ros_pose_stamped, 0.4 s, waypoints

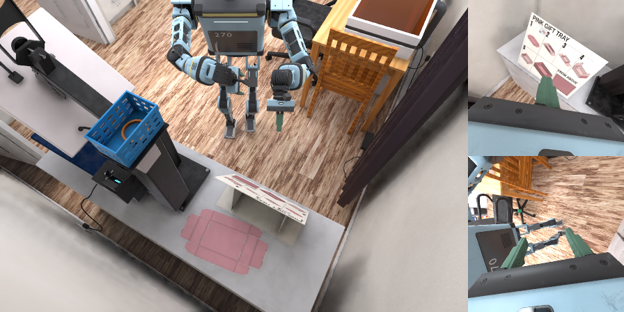R 470 70 1105, -48 34 -81, 86 0 -51, 75. L 724 245 1122, 77 -1 -63, 0 -100 1, 0. Base. Camera 1412 162 2178, -46 -8 -88, -7 100 -6
right_pose: {position: {x: 0.4700, y: 0.0701, z: 1.1045}, orientation: {x: -0.705, y: -0.639, z: 0.065, w: 0.300}}
right_gripper: {position: 0.0750}
left_pose: {position: {x: 0.7238, y: 0.2447, z: 1.1217}, orientation: {x: 0.904, y: 0.004, z: 0.428, w: 0.005}}
left_gripper: {position: 0.0000}
base: {forward: 0.0000, left: 0.0000, turn_left: 0.000}

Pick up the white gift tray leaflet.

right_pose: {position: {x: 0.4704, y: 0.0711, z: 1.1044}, orientation: {x: -0.705, y: -0.639, z: 0.066, w: 0.300}}
left_pose: {position: {x: 0.7243, y: 0.2456, z: 1.1212}, orientation: {x: 0.904, y: 0.005, z: 0.428, w: 0.006}}
base: {forward: 0.0568, left: 0.0536, turn_left: -0.056}
